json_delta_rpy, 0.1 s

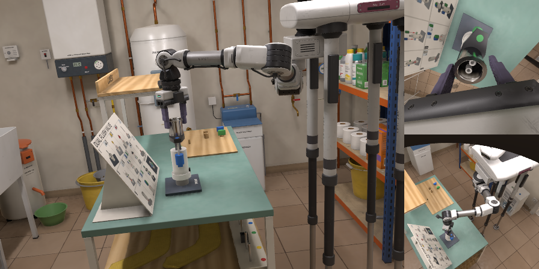R 679 245 247, 0 0 -100, -69 -72 0, 66. Base. Camera 483 1548 572, 8 -96 -28, -99 -5 -10

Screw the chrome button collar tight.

{"arm": {"position": {"x": 0.2, "y": -0.3, "z": 0.1}, "rotation": {"roll": 0.0, "pitch": 0.3, "yaw": 11.0}}}
